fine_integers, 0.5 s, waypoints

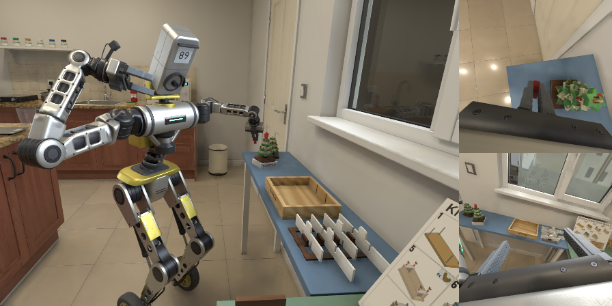R 230 -213 1236, 69 66 -29, 71 -56 42, 110. L 107 673 889, -17 47 -87, 94 34 0, 11. Base. Camera 958 -771 1276, -56 78 -28, 80 59 3
22966,-21334,123586,-19573,-13681,-17511,11000,10728,67348,88897,-15465,-21967,-4160,1071,0,0,0

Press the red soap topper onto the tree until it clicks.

22980,-21286,123570,-19584,-13685,-17505,11000,17612,70238,95678,-13186,-23171,-3603,0,28,-10,-3
